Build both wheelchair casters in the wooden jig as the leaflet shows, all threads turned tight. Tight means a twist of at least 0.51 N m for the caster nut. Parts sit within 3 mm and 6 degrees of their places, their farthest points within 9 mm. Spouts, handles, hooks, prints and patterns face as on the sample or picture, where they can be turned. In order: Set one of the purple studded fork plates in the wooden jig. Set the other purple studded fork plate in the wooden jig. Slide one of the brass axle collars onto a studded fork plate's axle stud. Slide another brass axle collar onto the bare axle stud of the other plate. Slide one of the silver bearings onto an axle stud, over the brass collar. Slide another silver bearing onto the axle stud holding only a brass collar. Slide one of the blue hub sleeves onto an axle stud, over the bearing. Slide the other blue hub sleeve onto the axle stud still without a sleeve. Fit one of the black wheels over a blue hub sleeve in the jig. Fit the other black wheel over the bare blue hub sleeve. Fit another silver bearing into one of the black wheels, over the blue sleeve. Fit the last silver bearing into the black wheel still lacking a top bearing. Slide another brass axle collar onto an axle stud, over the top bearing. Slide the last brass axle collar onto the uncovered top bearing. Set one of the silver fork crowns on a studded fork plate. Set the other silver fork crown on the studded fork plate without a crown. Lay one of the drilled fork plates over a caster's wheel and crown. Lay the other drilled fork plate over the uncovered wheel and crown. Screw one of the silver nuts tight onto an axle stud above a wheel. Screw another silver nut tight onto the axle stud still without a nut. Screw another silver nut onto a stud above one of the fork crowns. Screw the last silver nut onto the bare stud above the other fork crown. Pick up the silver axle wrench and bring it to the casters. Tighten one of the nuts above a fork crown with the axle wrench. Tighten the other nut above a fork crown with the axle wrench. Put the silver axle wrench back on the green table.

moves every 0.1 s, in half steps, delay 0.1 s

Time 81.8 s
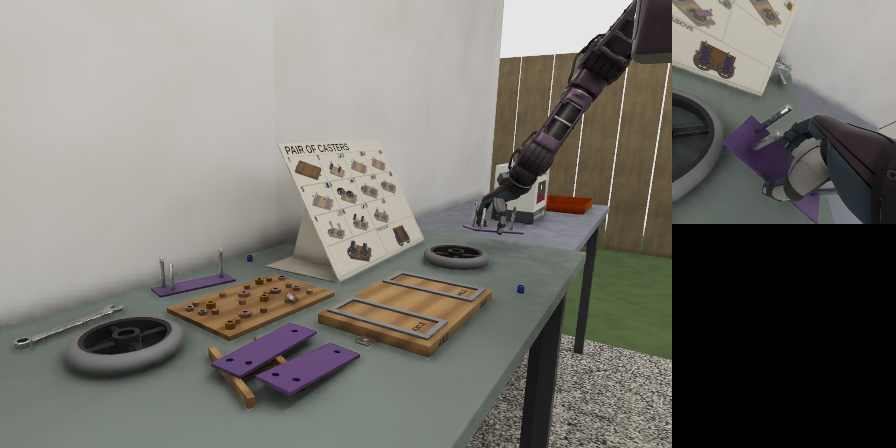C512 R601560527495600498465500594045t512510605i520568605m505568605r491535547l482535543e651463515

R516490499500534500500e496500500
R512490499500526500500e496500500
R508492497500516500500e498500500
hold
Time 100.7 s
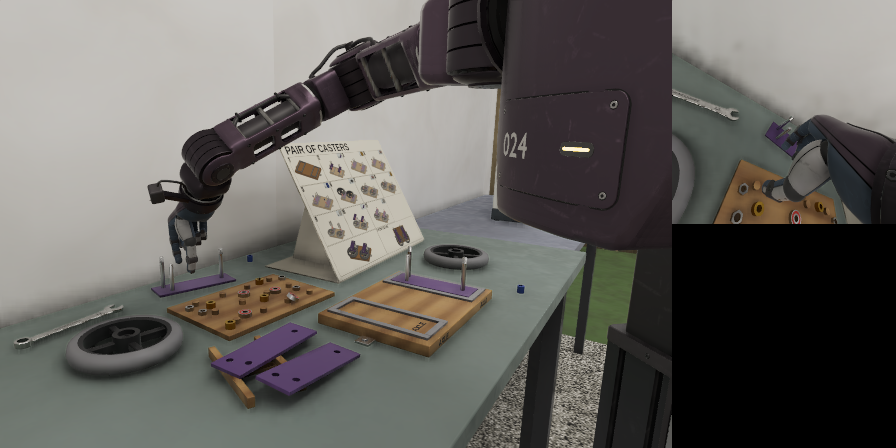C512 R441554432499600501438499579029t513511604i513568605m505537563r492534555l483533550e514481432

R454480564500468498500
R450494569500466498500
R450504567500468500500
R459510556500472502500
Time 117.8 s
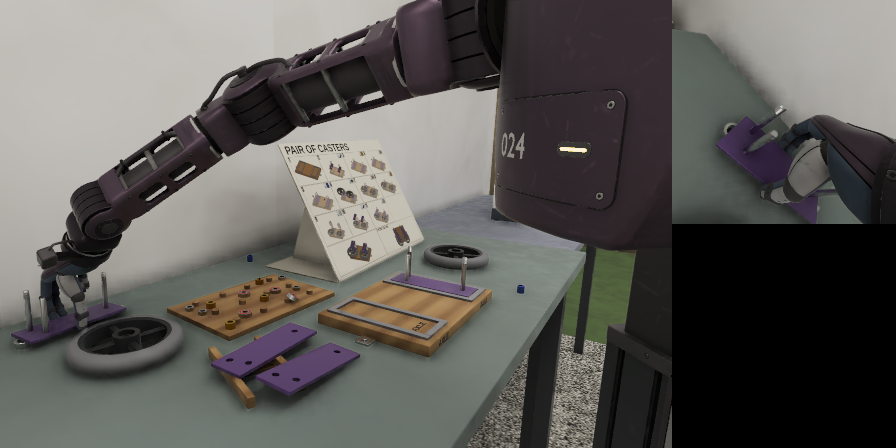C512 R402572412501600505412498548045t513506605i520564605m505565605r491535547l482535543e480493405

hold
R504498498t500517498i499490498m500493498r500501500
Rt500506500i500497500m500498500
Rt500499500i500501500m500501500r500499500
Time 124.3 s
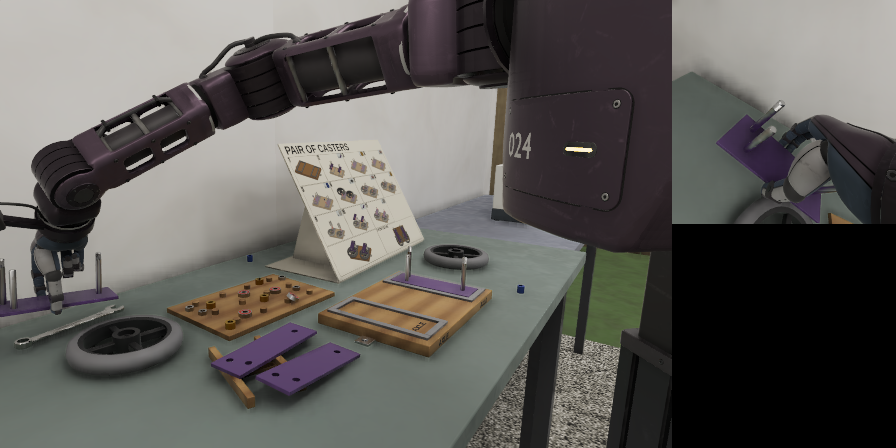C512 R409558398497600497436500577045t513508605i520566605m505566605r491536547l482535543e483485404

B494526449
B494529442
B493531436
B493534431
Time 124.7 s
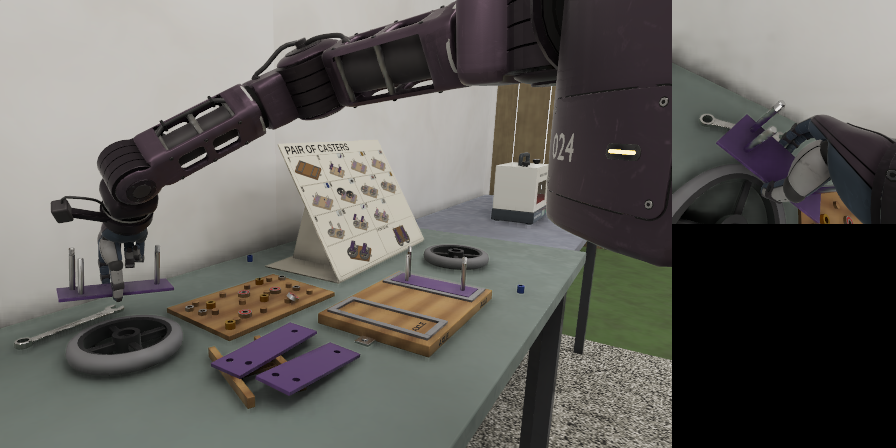C512 R426558410496600498448500585045t513508605i520566605m505566605r491536547l482535543e500485405

B492537426
B492539423
B492539421
B492539420
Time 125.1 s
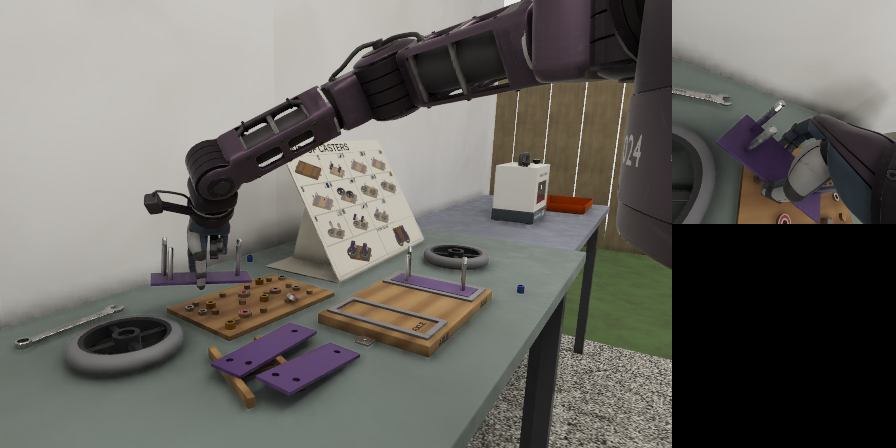C512 R454558424496600499468500595045t513508605i520566605m505566605r491536547l482535543e526485402

B492539421
B492540421
B492538424
B492537425
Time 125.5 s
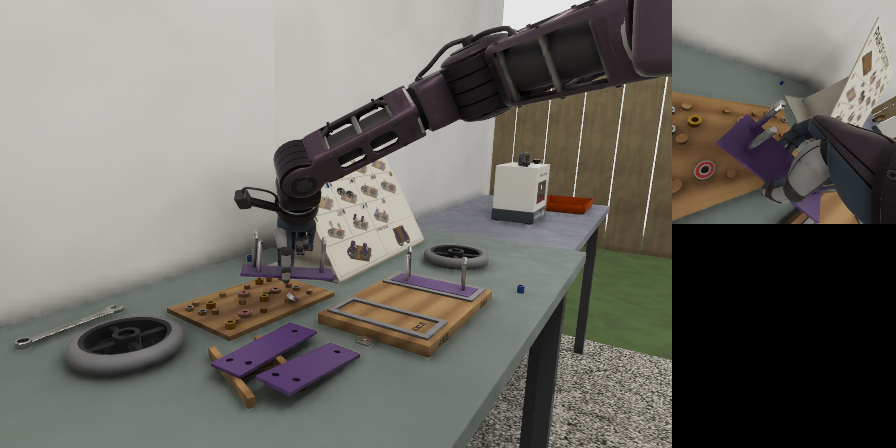C512 R492558431496600500495500600045t513508605i520566605m505566605r491536547l482535543e557485390

B492535429
B493532436
B494529442
B494526447
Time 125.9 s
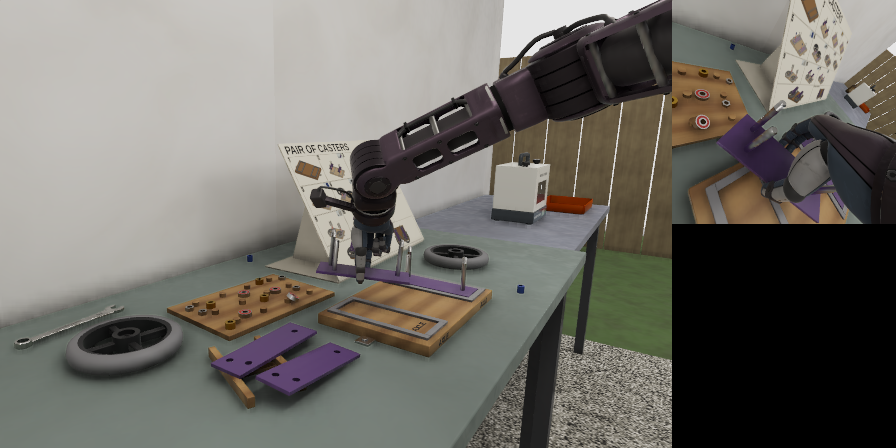C512 R518558430496600501514500599045t513508605i520566605m505566605r491536547l482535543e572485379

B495522455
B496518464
B497513473
B497509481
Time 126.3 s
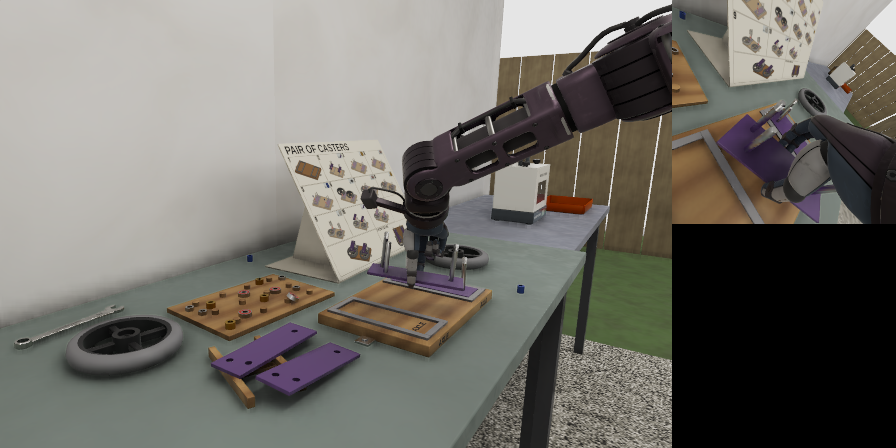C512 R539558426496600502529500596045t513508605i520566605m505566605r491536547l482535543e585485367

B498505490
hold
hold
hold
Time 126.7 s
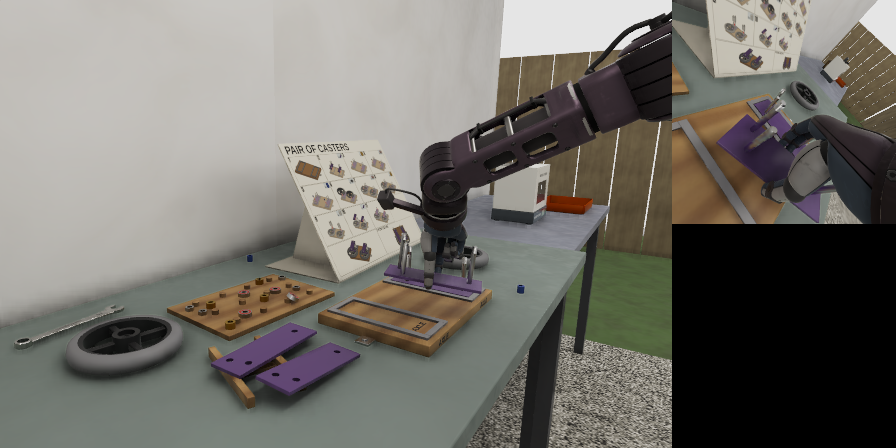C512 R543558425496600502532500595045t513508605i520566605m505566605r491536547l482535543e587485365

hold
hold
R491498491500504500500
R481500488500508502500
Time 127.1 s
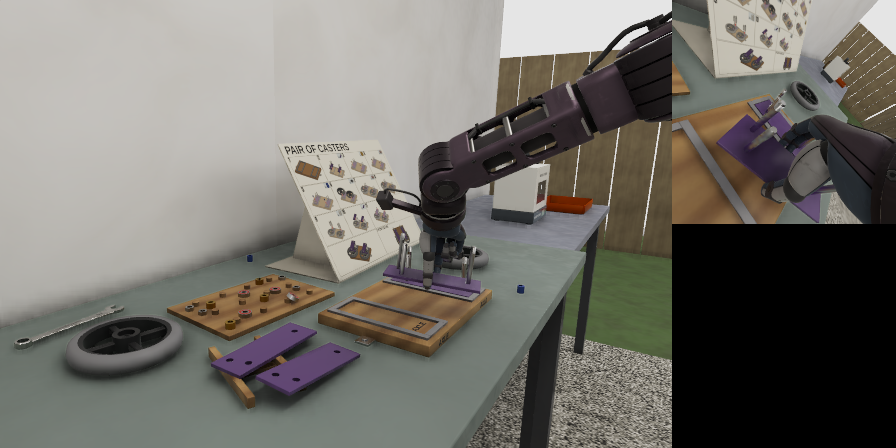C512 R542558425496600502532500595045t513508605i520566605m505566605r491536547l482535543e587485365

R464506479502516502500
R451510470502522502500t503526495m500487496
R438514463502526504500
R436512464502528504500
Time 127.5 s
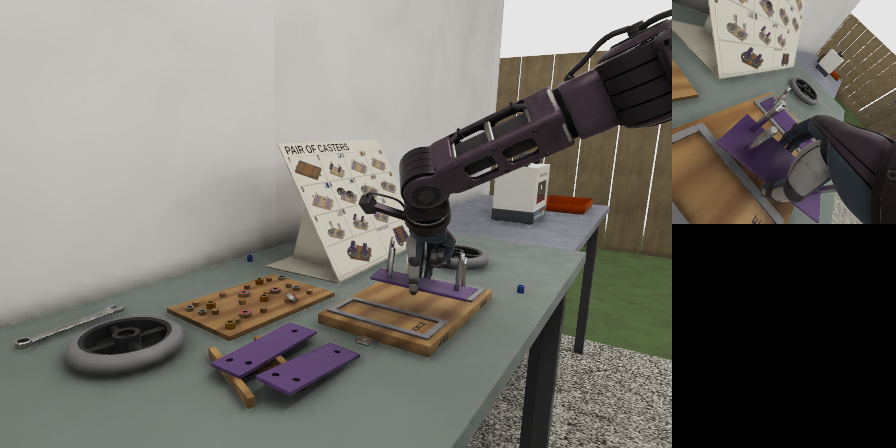C512 R536560421495600503541499591045t513508605i520566605m505566605r491536547l482535543e580487365

R445512467502526502500
R455508474502520502500
R474504484502512502500
hold
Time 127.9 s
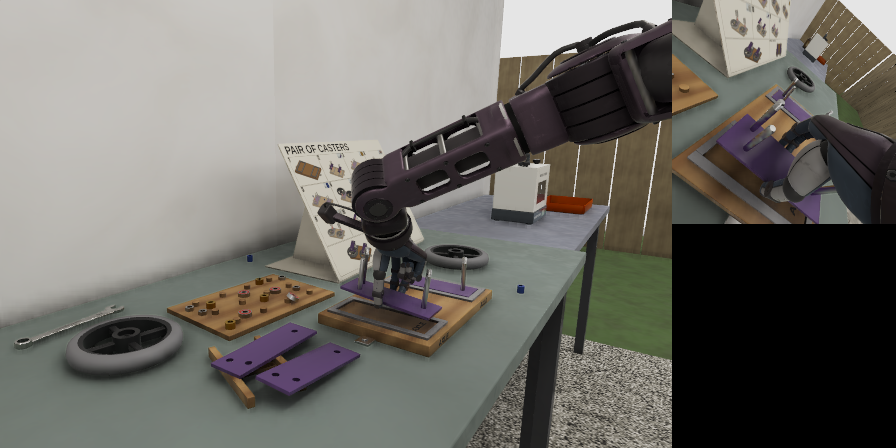C512 R524563415494600505557499582045t514508605i520566605m505566605r491536547l482535543e568491364

hold
hold
Rt500526495
hold
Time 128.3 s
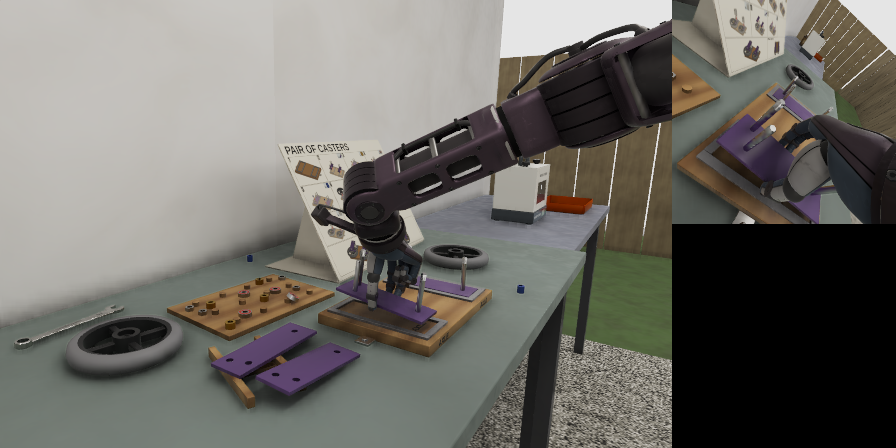C512 R523564415493600506558499581045t514508605i520566605m505566605r491536547l482535543e567492363

R500498498
R500500498500498498500e492496501
R500504498
R500506498498498498500
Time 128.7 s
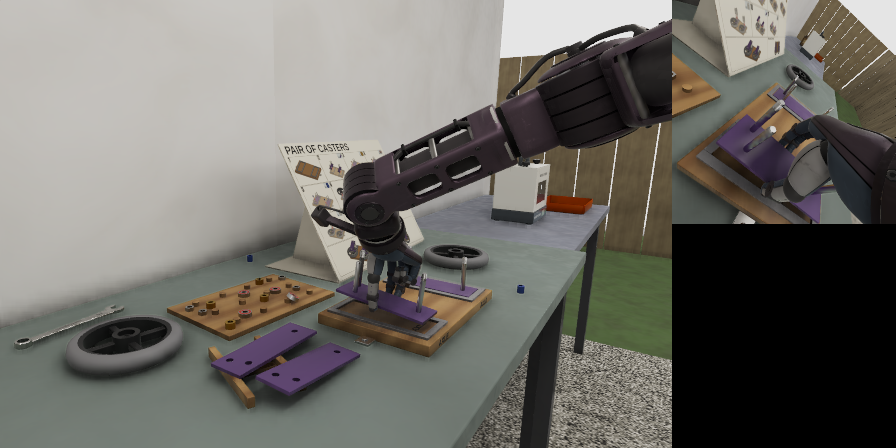C512 R523564415494600506558499581045t513508605i520566605m505566605r491536547l482535543e566492363

R500508498
hold
R500498498
hold
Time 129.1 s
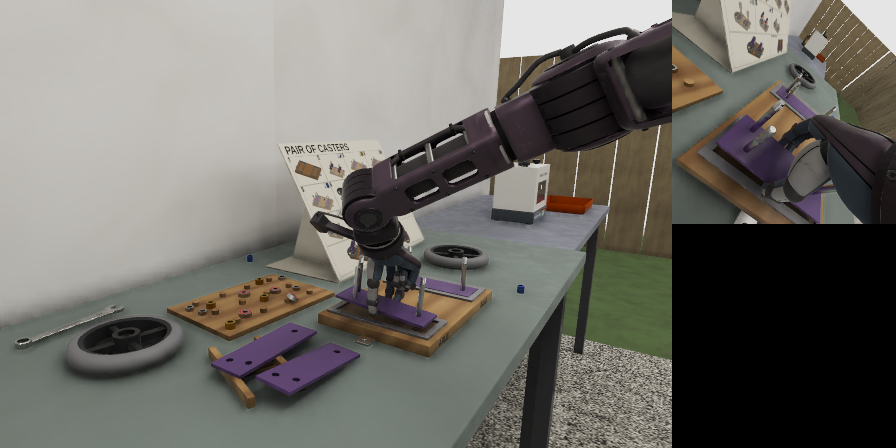C512 R523566415495600504557499582045t513508605i520566605m505566605r491536547l482535543e565492363

hold
hold
R502500498
R502502498502502500500
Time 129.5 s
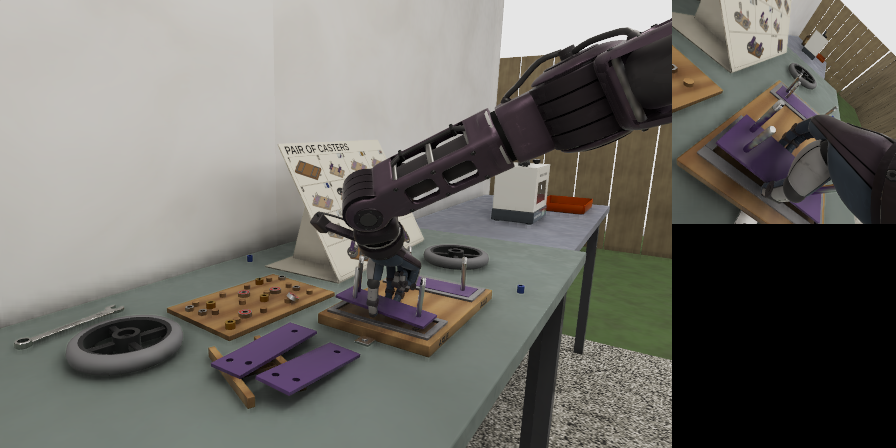C512 R523567415495600505557499582045t513508605i520566605m505566605r491536547l482535543e565493363

R500502498
R500502496
R500500498
hold
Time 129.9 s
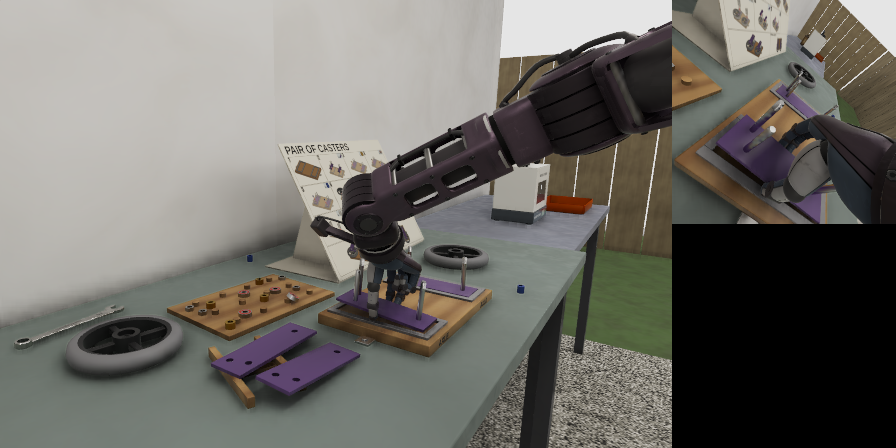C512 R523568415495600505558499581045t513508605i520566605m505566605r491536547l482535543e565493362

R500498498
R500500496
R502502496
R501502494
hold
R502502496
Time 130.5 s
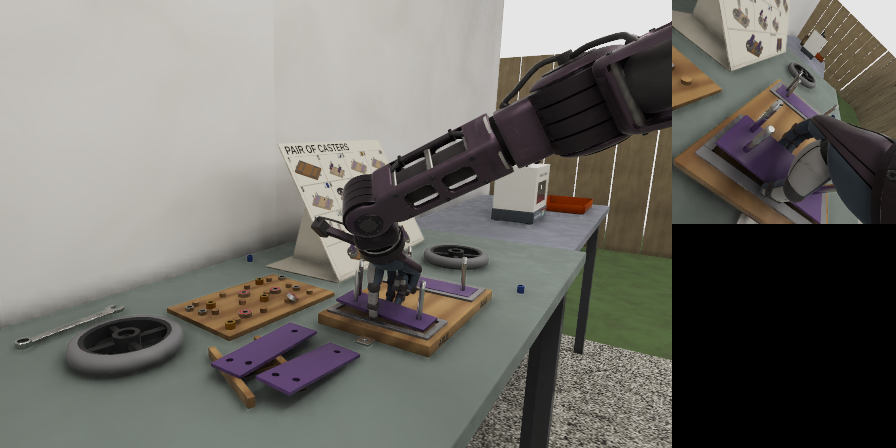C512 R523568415495600506558498581045t513508605i520566605m506566605r491536547l482535543e564494362

hold
hold
R502498496502502504500
R501496494503502506500
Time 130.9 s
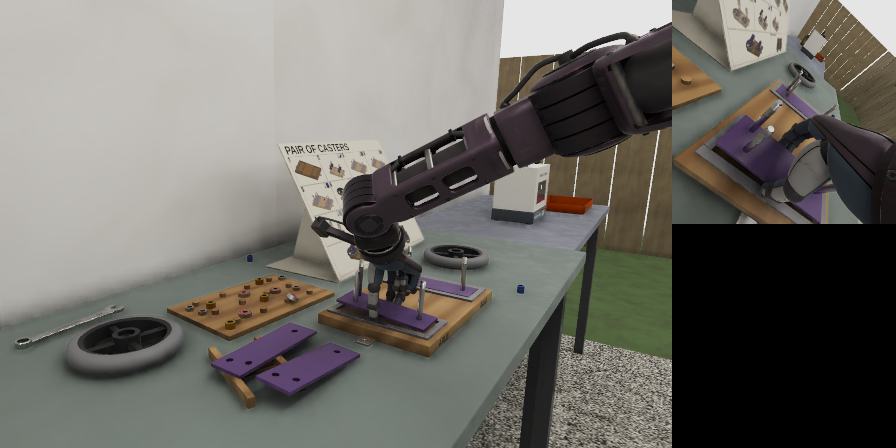C512 R523568415495600506558499581045t513508605i520566605m506566605r491536547l482535543e565494362

R501496494503502506500
R500496496502500504500
R500498496
R502498496502500502500
